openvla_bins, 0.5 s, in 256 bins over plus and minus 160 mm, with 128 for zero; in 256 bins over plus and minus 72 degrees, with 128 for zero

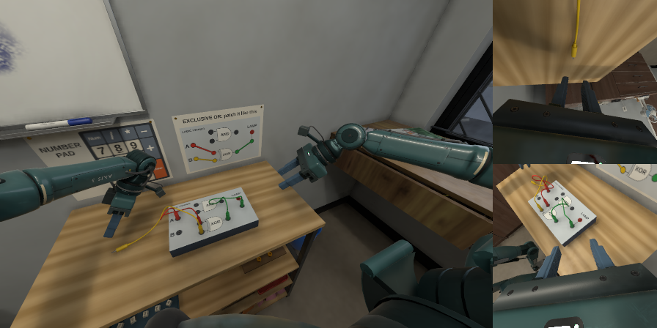R 114 44 509, -70 53 49, 12 -58 80, 56. L -385 185 468, -42 91 2, 47 24 -85, 25. Base. Camera 1290, 0 -81 -58

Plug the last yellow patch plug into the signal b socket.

128 128 128 128 128 128 129 132 138 139 138 81 131 59 128 128 128
